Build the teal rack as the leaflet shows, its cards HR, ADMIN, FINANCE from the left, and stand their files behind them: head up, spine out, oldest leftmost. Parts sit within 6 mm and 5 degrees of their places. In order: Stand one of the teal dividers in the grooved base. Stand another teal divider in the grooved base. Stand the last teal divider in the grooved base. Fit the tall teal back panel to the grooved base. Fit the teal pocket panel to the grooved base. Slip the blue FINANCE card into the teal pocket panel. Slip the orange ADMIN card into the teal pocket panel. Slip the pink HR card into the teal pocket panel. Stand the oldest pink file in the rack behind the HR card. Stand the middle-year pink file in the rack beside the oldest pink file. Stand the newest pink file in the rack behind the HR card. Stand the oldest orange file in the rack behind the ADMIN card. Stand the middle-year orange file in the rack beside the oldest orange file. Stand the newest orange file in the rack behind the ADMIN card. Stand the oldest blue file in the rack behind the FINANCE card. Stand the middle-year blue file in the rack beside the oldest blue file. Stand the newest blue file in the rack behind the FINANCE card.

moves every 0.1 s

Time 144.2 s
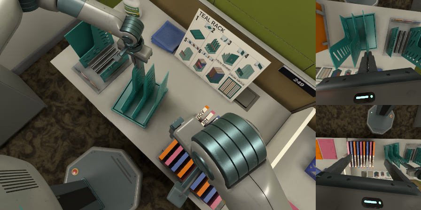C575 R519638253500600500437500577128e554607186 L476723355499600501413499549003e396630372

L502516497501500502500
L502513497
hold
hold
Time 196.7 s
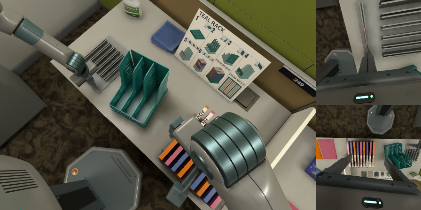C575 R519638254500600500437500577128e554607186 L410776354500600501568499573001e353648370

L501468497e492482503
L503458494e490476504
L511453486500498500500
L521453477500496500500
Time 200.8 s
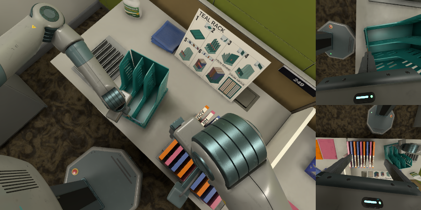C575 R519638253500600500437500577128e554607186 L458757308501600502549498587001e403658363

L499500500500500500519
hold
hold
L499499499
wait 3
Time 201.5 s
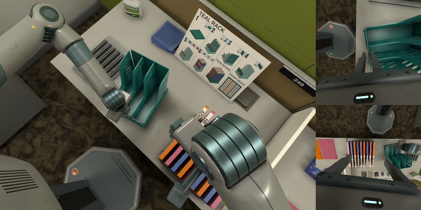C575 R519638253500600500437500577128e554607186 L458757308501600502549498587020e403658363

L499491499
L498484500
L493478505500501500500
L486477512
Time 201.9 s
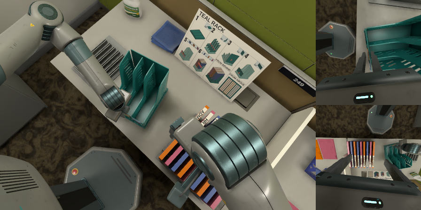C575 R519638253500600500437500577128e554607186 L457753309501600502550498587020e402656364

L474479524500503500500e469477516
L463484534500504500500e455475518
L455488542500505500500e443474518
L450491545500505500500e436475515
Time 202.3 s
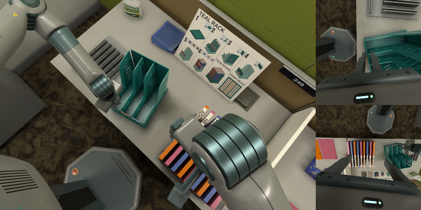C575 R519638253500600500437500577128e554607186 L447748318501600502553498585020e388648370

L450492546500505500500e434477511
L449495547500505501500e434478507
L450497546499505501500e435478503
L450499547500505501500e436480499
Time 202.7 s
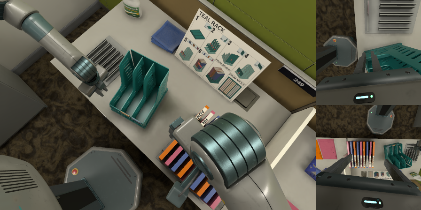C575 R519638253500600500437500577128e554607186 L430746334501600502558498581020e365640373

L450504546500505500500e440483495
L450509545500505500500e446487492
L453519543500505500500e456491492
L455528541500505500500
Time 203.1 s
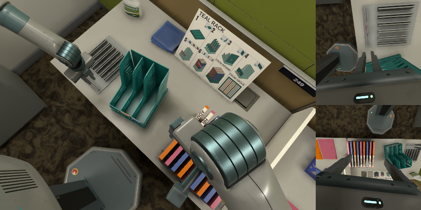C575 R519638253500600500437500577128e554607186 L414749350501600501563499578020e346635371

L458535539500505500500
L460538537500505501500
L466538531501504501500
L474536523501503500500
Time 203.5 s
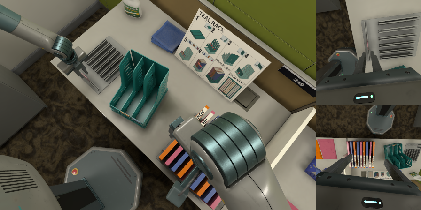C575 R519638254500600500437500577128e554607186 L401761362500600500567500574020e338636369

L485529513
L493522505
L498512501
hold
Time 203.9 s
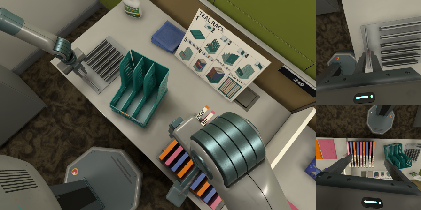C575 R519638254500600500437500577128e554607186 L397770366501600500568499573020e339640368

hold
hold
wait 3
L501498498
hold
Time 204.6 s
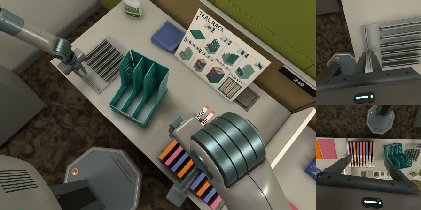C575 R519638254500600500437500577128e554607186 L397770366501600501568499573020e339640368

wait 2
L500499499
hold
L500500499
L500506498500501500500
L501512498e512507502
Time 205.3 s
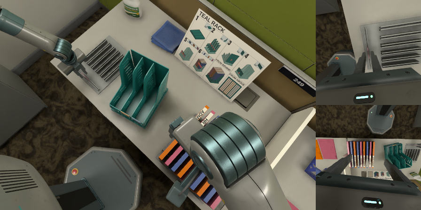C575 R519638254500600500437500577128e554607186 L397771366501600501568499573020e340640368

L500516498e514509502
L500515499e514508502
L500510499
hold
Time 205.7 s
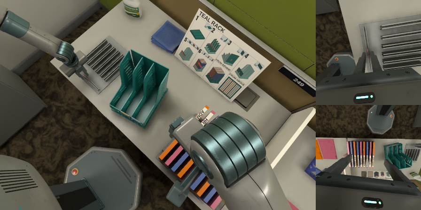C575 R519638254500600500437500577128e554607186 L397776366501600500569499573020e343643369

hold
hold
L500499498500500500480
hold
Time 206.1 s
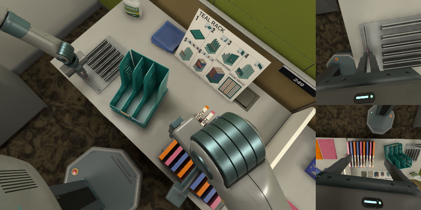C575 R519638254500600500437500577128e554607186 L397777366501600501569499573001e344643369

L500499499
hold
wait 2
R501504500500505499460e500497498 L500491499
R503510503500512499460e499490495 L500482499
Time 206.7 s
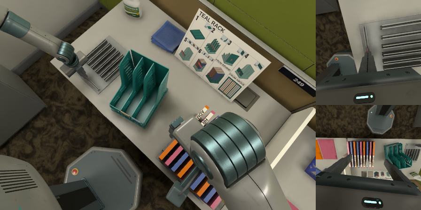C575 R519638254500600500438500578116e554607186 L397776366501600500569499573001e344643369

R507520508501523498460e498481490 L501468497
R510529512501532497460e498476487 L504457494500499500500
R513535514502539496460e496474492 L512452484500498500500
R514539515502542496476e497484500 L521452474500496500500
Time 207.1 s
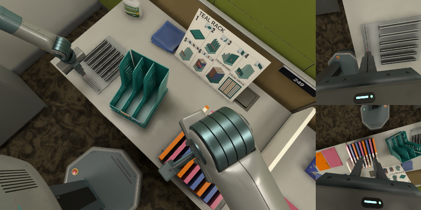C575 R521645257502600499460502592036e553600183 L398766365501600500568499573001e338636368

R515540516502543496500 L529454465500495500500
R515541517502544496500 L533456461500494500500
R515541517501544496500 L537463457500494500500
R514541516501544496500 L540473453500494500500
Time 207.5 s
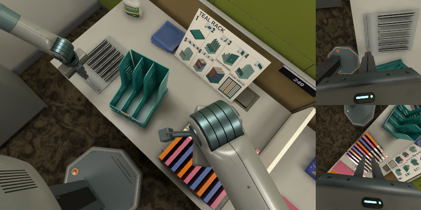C575 R527660264507600497516501599023e553601186 L409750352501600501563499578001e341634370

R513540516500544496500 L542484449500494500500e551511510
R513540515499544496500 L544492447500494500500
R513539515499544496500e498517525 L545496446500494500500
R513540515498544497500e497518526 L545497446500493500500
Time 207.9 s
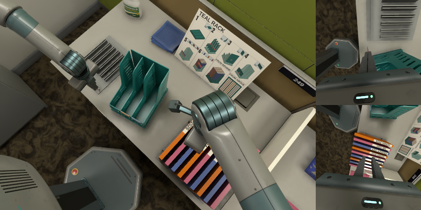C575 R532674269508599492562501578023e552607194 L424746336501600501557498582001e359639373

R513540515498543497500e496518527 L545495446500494500500
R512540515498543497500 L544493448500494499500
R511539515497543497500 L537497456500495499500
R510540515497544498500 L529502467500496499500
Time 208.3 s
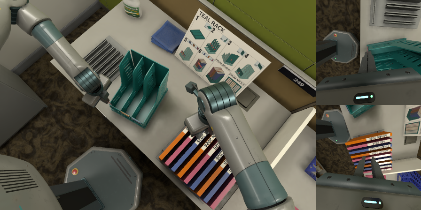C575 R536688275505599484592501538023e551613203 L439744319501600502552498586001e380646371

R510540516497544499500 L519507481
R510540516497544499500 L511510492
R509540517497544500500 L504508498
R509539517497544500500
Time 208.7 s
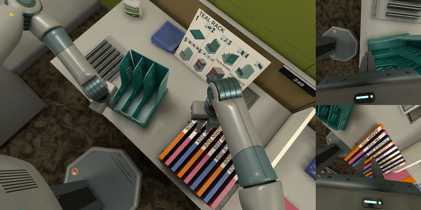C575 R539700280498598480600501494023e549622210 L444747315501600502550498587001e387650369

R509539518497543500500
R509539517497541500500
R508539514497535500500
R506537511498528500500
